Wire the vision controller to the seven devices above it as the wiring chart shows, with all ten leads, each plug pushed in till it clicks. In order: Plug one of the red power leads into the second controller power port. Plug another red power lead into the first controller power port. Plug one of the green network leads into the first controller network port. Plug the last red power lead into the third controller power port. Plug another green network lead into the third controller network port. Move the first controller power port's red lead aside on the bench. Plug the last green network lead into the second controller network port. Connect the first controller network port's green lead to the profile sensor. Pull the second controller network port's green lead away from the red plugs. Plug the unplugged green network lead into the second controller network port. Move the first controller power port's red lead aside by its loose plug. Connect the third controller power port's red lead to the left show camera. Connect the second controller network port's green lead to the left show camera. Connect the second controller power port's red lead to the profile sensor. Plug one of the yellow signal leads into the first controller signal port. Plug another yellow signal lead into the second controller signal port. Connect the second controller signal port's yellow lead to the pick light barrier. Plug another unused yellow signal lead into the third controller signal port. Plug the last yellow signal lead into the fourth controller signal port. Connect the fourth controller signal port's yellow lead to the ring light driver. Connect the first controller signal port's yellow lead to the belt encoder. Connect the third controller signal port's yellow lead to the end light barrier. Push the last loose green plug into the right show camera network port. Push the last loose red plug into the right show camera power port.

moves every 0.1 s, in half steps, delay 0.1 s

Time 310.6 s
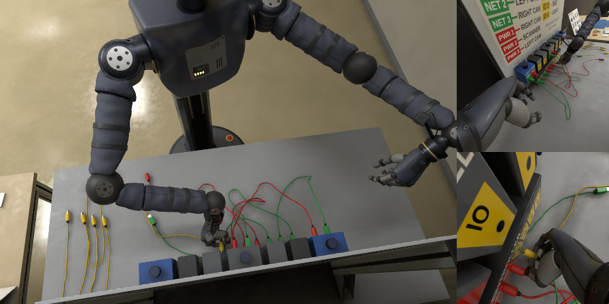C566 R498768281560571463420557482004t519533606i518559608m507545563r490543556l478542551e420687310 L612704326460588524550500586016t515475625i515431625m506457574r490460566l479461560e601673397

R498500497
R501500494
R501500492
R502500493
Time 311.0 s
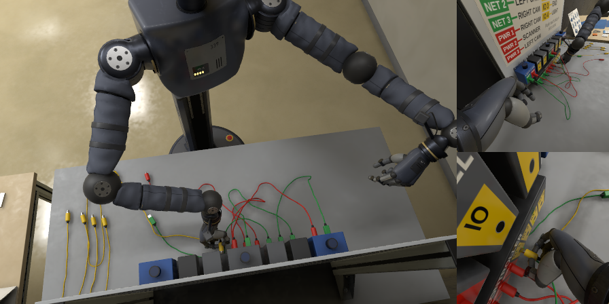C566 R498768280561570463421557478004t519533606i518559608m507545563r490543556l478542551e419687310 L612704326460588524550500586016t515475625i515431625m506457574r490460566l479461560e601673397

R502498493
R500498493
hold
Rt501507497i502492496
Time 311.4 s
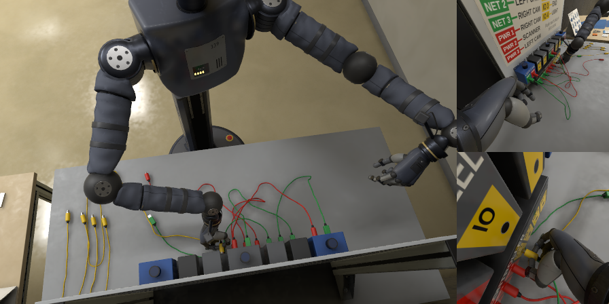C566 R498768279561570463421557478004t518533606i518559608m507545563r490543556l478542551e419687310 L612704326460588524550500586016t515475625i515431625m506457574r490460566l479461560e601673397

Rt501509496i502491495
Rt501510496i502490495
R501500494t502515492i503485491m500500501r500499501
R505498489497502500500t503523486i504479485
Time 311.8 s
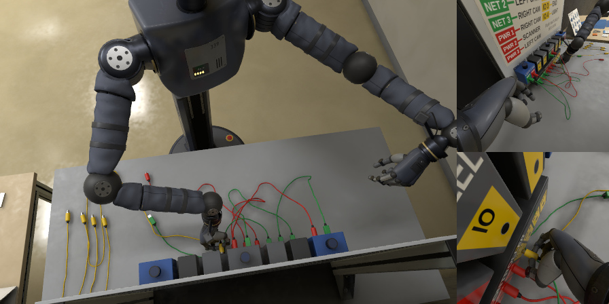C566 R498768279561570463421557478003t518534606i518558608m507545563r490543556l478542551e419687310 L612704326460588524550500586016t515475625i515431625m506457574r490460566l479461560e601673397

R505496484494504499500t504525483i506477482
R506494481493504498500t504525484i506476482r500501500
R505492479493504498500t504524485m500500499r500501499
R507492475493504498500
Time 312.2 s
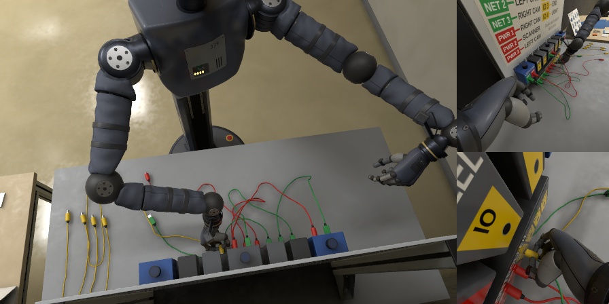C566 R498768278561568459421557478001t518536605i518559608m507545564r490543556l478542551e420687310 L612704326460588524550500586016t515475625i515431625m506457574r490460566l479461560e601673397

R507492472492504499500t504523486
R508492470492504499500
R508490470493504498500t504524485
R509490471
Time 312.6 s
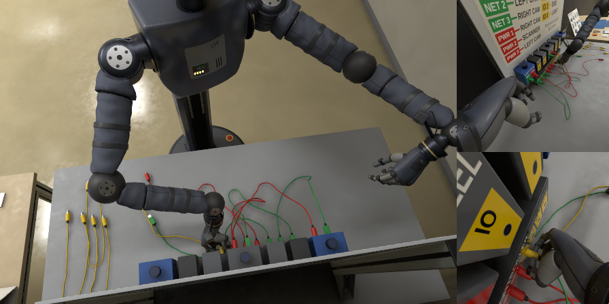C566 R499768276560566455421557479001t517536605i518559608m507545563r490543556l478542551e421688310 L612703327460589523550500586016t515475625i515431625m506457574r490460566l479461560e601673397

R508490477
R503494488
R498498494
R499498496
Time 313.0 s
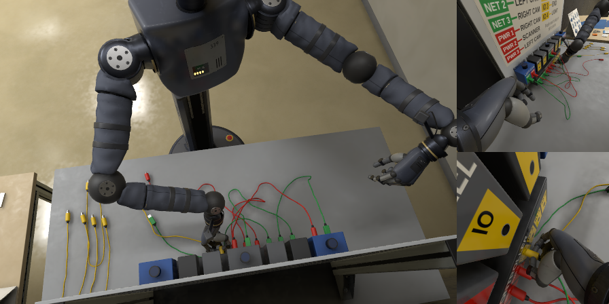C566 R499768276560565454421558479001t517536605i518560608m507545563r490543556l478542551e421688310 L612704326460588524550500586016t515475625i515431625m506457574r490460566l479461560e601673397

hold
hold
hold
Rt502515491i504483490
Rt500503499i500496499
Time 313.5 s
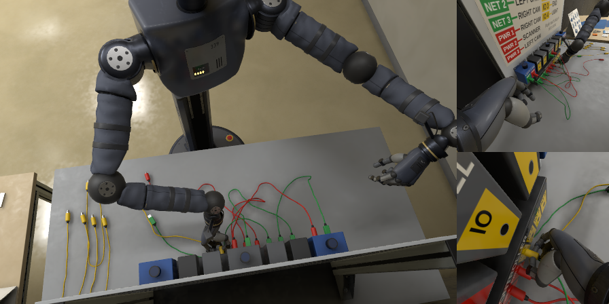C566 R499768276560565454421557479002t518536605i518560608m507545563r490543556l478542551e421688310 L612704326460588524550500586016t515475625i515431625m506457574r490460566l479461560e601673397

Rt500499500i500501500
Rt500498500i500502500
Rt501497501i500503500
Rt500494501i499506499m500499502r500499501l500499501
Rt500491501i499508499m500499506r500500503l500500503
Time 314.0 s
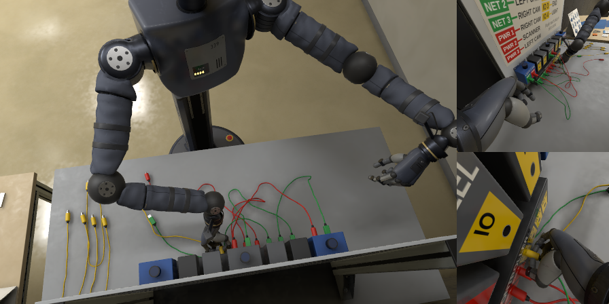C566 R499767276560565453421557478006t517533606i518563609m507545563r490543556l478542551e421688310 L612704326460588524550500586016t515475625i515431625m506457574r490460566l479461560e601673397

R498500501t499494501i499505499m500498507r500499505l500499504
Rt500497500i500501500m500499507r500497505l501497504
Rm500500505r500498505l501498505
Rr500499505
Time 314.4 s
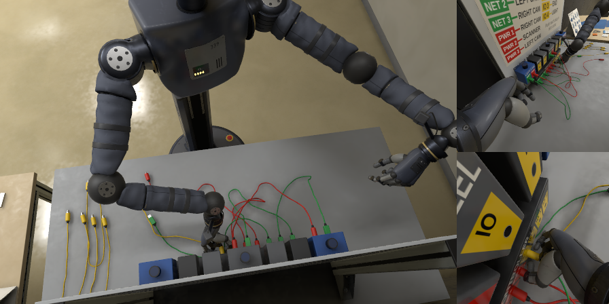C566 R499767276560565453421557478016t517525607i517569608m507543571r490540561l478539556e421688310 L612704326460588524550500586016t515475625i515431625m506457574r490460566l479461560e601673397

Rm499500503
Rm499501503r500500504l500500501
R500502500m499501503
R499502498m500501503
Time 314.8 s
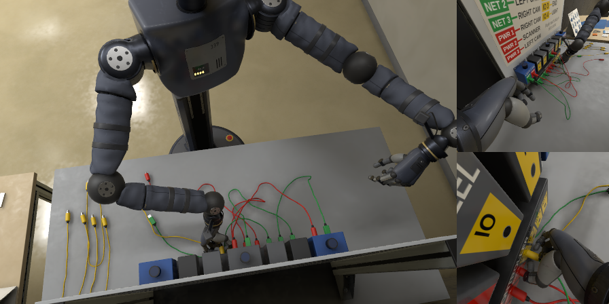C566 R498767276560565454421557478016t517525606i517568608m506543573r490540566l478539559e421688310 L612704326460588524550500586016t515475625i515431625m506457574r490460566l479461560e601673397

hold
R498500504
R495492521
R485484541
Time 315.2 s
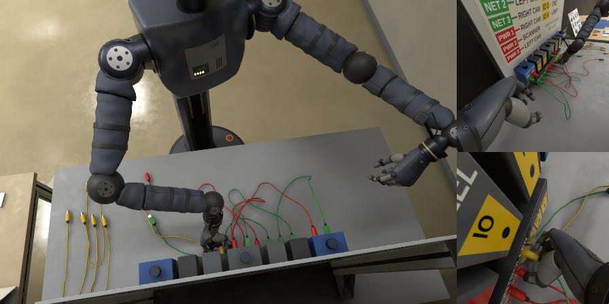C566 R498767277560565454421557478016t518525606i517569608m506544576r490540567l478539559e420688310 L612704326460588524550500586016t515475625i515431625m506457574r490460566l479461560e601673397

R461478556m500500499r500500499
R437478563501500502500
R420476561505504504500
R422470549513510508500r500500499
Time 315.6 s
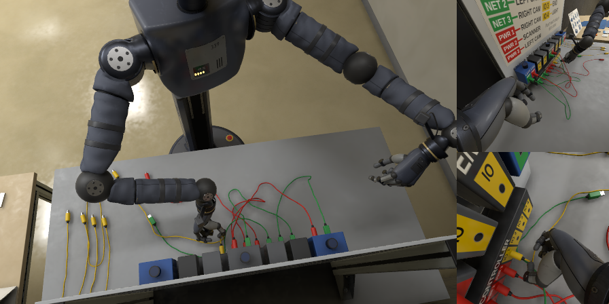C566 R490763287560566454421557478016t517525606i517569608m506544575r490540567l478539559e412686311 L612704326460588524550500586016t515475625i515431625m506457574r490460566l479461560e601673397

R437456529520518510500
R455444510525522511500t500501500i500499500
R472438498527526510500t500506498i501495498m500500498r500500498l501500499
R481438491528528507500t500502499i500498499m500500499r500501500l501500501
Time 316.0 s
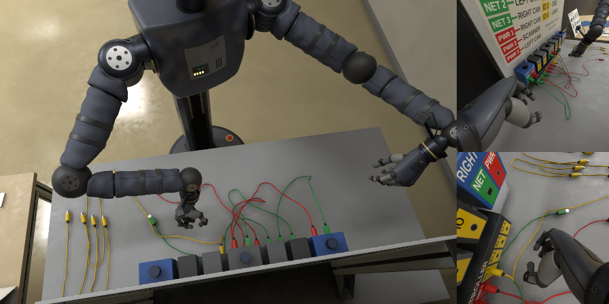C566 R474752295548577458415553499015t518526606i517568608m506544575r490540566l478539559e400678312 L612704326460588524550500586016t515475625i515431625m506457574r490460566l479461560e601673397

R482440489526528506500t500506498i501494498m500500498r500500499l500500499
R476446488524530502500t500499501i500501501m500500501r500500501l500500501
R466458488520534500500
R459472491518534501500i499503501
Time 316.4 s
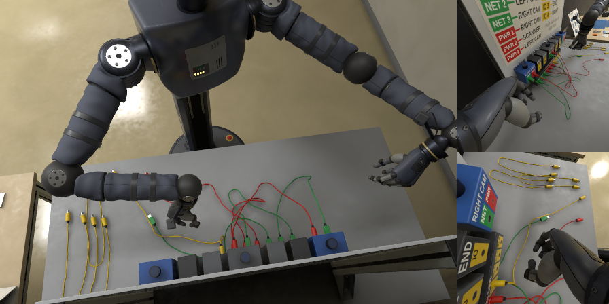C566 R469740293537585463417548528010t518529606i518565607m506544573r490540566l479539559e397672312 L612704326460588524550500586016t515475625i515431625m506457574r490460566l479461560e601673397

R455484496516534501500
R453494500513536501500
R453500500513536501500
R456504500511536502500
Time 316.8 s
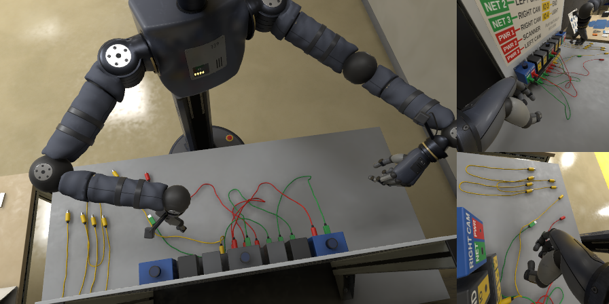C566 R458738292527590465428543554012t517528606i517567608m506544574r490540566l479539560e391670315 L612704326460588524550500586016t515475625i515431625m506457574r490460566l479461560e601673397

R458506501510536503500
R461508501510536503500
R462510503510536503500
R462512503508538504500
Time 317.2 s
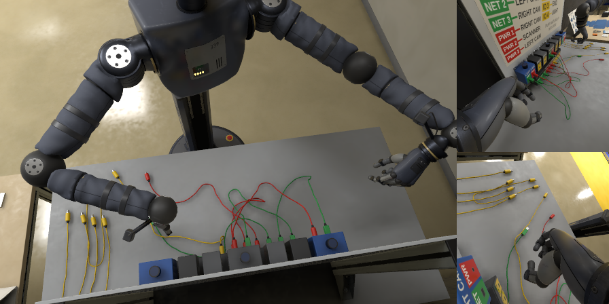C566 R449739293515593466445537575012t517528606i517567608m506544574r490540566l479539560e386670318 L612704326460588524550500586016t515475625i515431625m506457574r490460566l479461560e601673397

R464510502506538505500
R464512502506536505500e486492508
R465514503508536504500
R465512503508536504500
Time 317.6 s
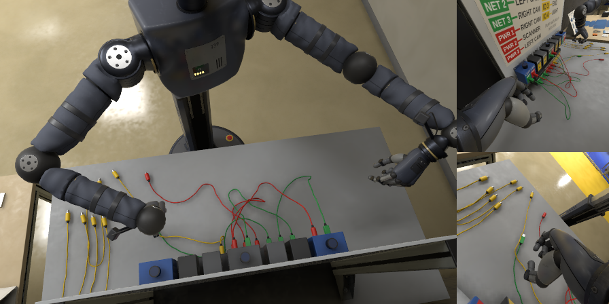C566 R441742293504595468465531588012t517528606i517567608m506544574r490540566l479539560e384669319 L612704326460588524550500586016t515475625i515431625m506457574r490460566l479461560e601673397

R467512502508536507500
R467512502508536507500
R466514500508538507500
R466514500508538507500
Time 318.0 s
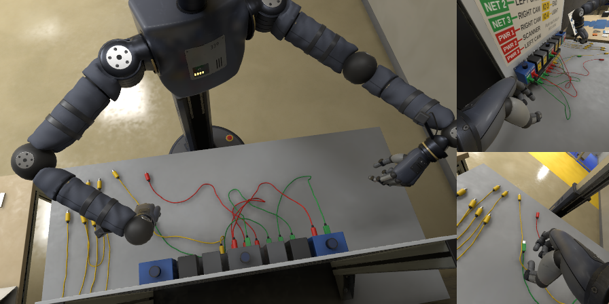C566 R432745294490596476493524597012t517528606i517567608m506544574r490540566l479539560e380669322 L612704326460588524550500586016t515475625i515431625m506457574r490460566l479461560e601673397

R466514500509536506500
R466512500509536506500
R464512502509536506500
R464514502509536506500
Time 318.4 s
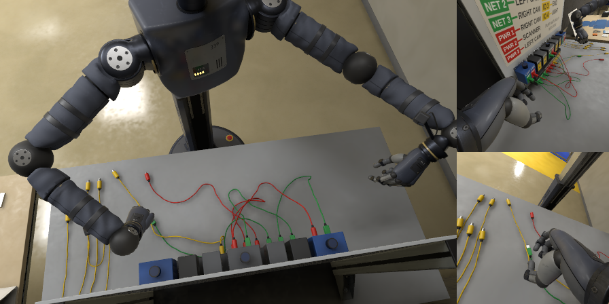C566 R424748294480597487520517596012t517528606i517567608m506544574r490540566l479539560e378669324 L612704326460588524550500586016t515475625i515431625m506457574r490460566l479461560e601673397

R464514499509536506500
R462514498509536506500
R462514498509536506500
R462514498511534505500
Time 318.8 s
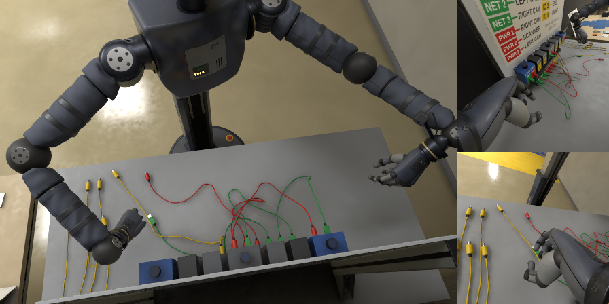C566 R415751295473596501546512588012t517528606i517567608m506544574r490540566l479539560e376670326 L612704326460588524550500586016t515475625i515431625m506457574r490460566l479461560e601673397

R460516500511534505500
R459516498511536505500
R458516496511536505500
R456516497511536502500
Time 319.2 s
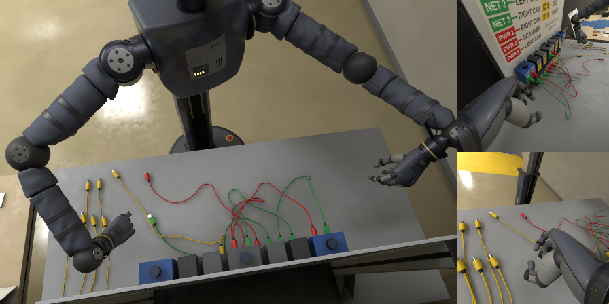C566 R407754295472595516568507573012t517528606i517567608m506544574r490540566l479539560e375671327 L612704326460588524550500586016t515475625i515431625m506457574r490460566l479461560e601673397

R456518497511536502500
R452520495511536502500e504506499
R449522495511536502500
R449528498510532500500
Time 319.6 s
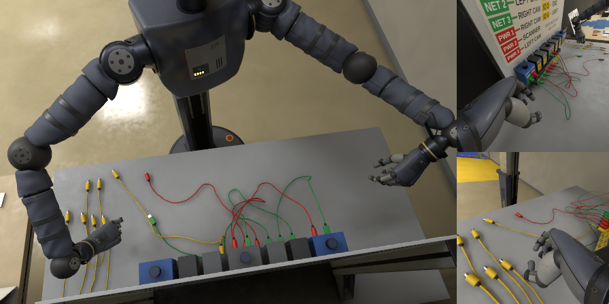C566 R396758295478592532585502552012t517528606i517567608m506544574r490540566l479539560e376673327 L612704326460588524550500586016t515475625i515431625m506457574r490460566l479461560e601673397

R449540505507522500500
R458544511503512500500
R479538515
R495526514500500500500
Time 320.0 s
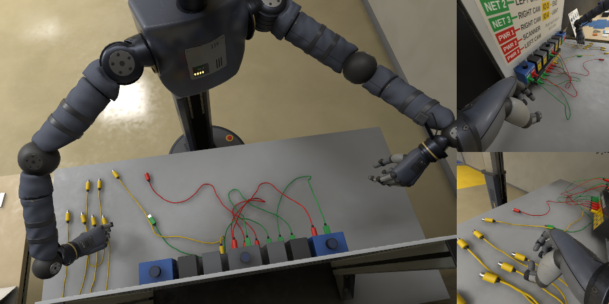C566 R387766296484591539592500539012t517528606i517567608m506544574r490540566l479539560e378679327 L612704326460588524550500587016t515475625i515431625m506457574r490460566l479461560e601673397

R500512507
hold
R502500499
hold
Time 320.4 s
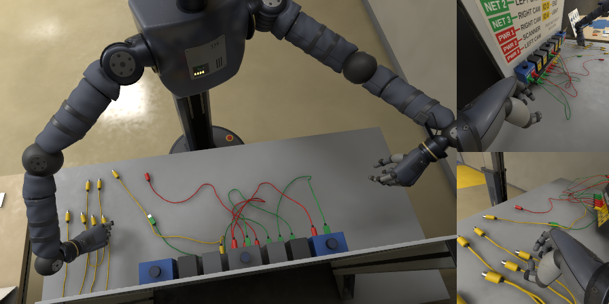C566 R387769298484591539592500539012t517528606i517567608m506544574r490540566l479539560e379681327 L612704326460588524550500586016t515475625i515431625m506457574r490460566l479461560e601673397

hold
R507512510
R511524519500502500500
R509528516
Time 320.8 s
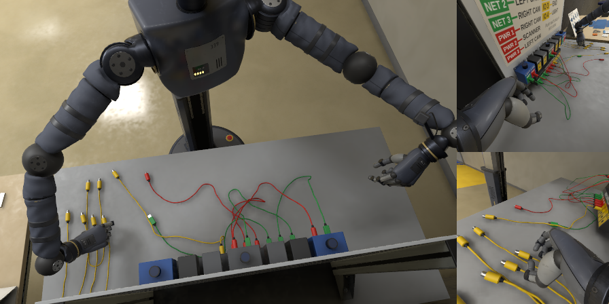C566 R388771299484590539592500539012t517528606i517567608m506544574r490540566l479539560e378681328 L612704326460588524550500586016t515475625i515431625m506457574r490460566l479461560e601673397

R503528508
R501526502
R498520501
R498510504
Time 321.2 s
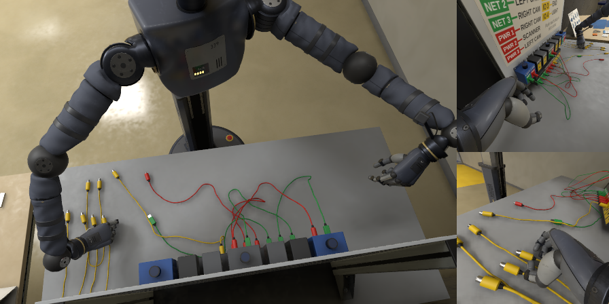C566 R389777300484590540593500538012t517528606i517567608m506544574r490540566l479539560e381686327 L612704326460588524550500586016t515475625i515431625m506457574r490460566l479461560e601673397

R496504508498500501500
R495504511
R494504512t500499501
R496504508
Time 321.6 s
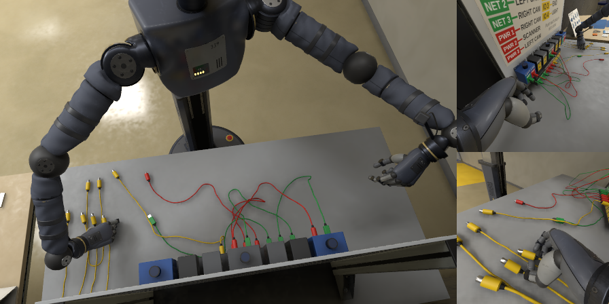C566 R388778302484591539593500538012t517528606i517567608m506544574r490540566l479539560e380685328 L612704326460588524550500586016t515475625i515431625m506457574r490460566l479461560e601673397

hold
Rt500498501
hold
Rt500498502
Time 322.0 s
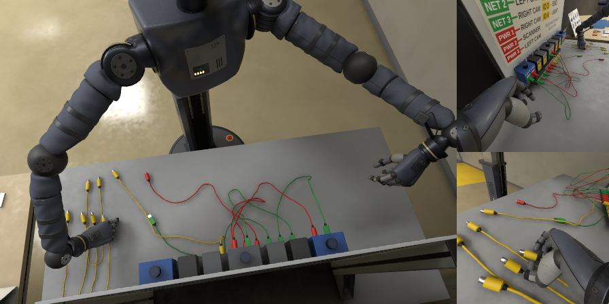C566 R388778302484591539593501538012t518528605i517567608m506544574r490540566l479539560e379685329 L612704326460588524550500586016t515475625i515431625m506457574r490460566l479461560e601673397

hold
Rt500503501i501495500
Rt500504501
Ri500495500
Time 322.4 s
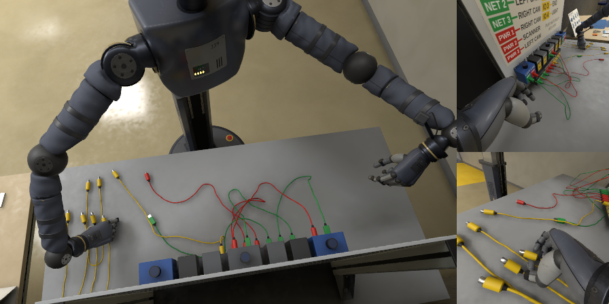C566 R388778302483591539593501538010t518529606i518564608m506544574r490540566l479539560e379684329 L612704326460588524550500586016t515475625i515431625m506457574r490460566l479461560e601673397

Ri500495500
Ri501495500
Rt500502501i501495500
Rt500501500i500498499
